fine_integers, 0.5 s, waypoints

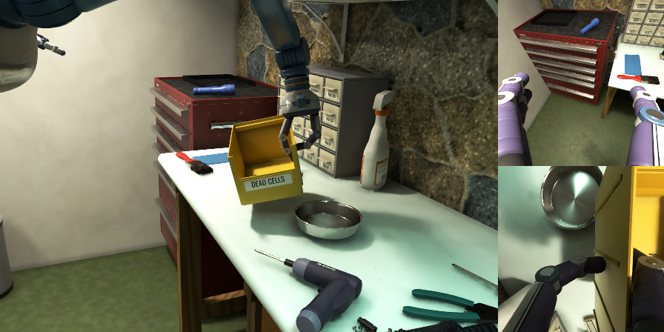R 515 -560 149, -18 -26 -95, -38 91 -18, 0, tips 0 19 124, 12 36 148, -12 35 147. L 568 261 355, 82 -34 -47, -44 -89 -11, 126, tips 0 75 145, 12 -74 147, -12 -74 147. Camera -464 -795 441, 88 35 -32, 37 -93 3
51474,-55989,14942,5354,-28474,3345,0,0,1878,12395,1151,3553,14794,-1151,3451,14708,56826,26112,35489,24865,-6739,15421,12610,0,7514,14544,1151,-7410,14653,-1152,-7409,14653

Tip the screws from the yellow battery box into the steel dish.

48041,-63586,18822,104,-29877,4647,0,0,3185,10646,1151,1802,14490,-1151,1751,14357,56759,26190,35483,24861,-6727,15440,12610,0,7514,14544,1152,-7409,14653,-1151,-7409,14653
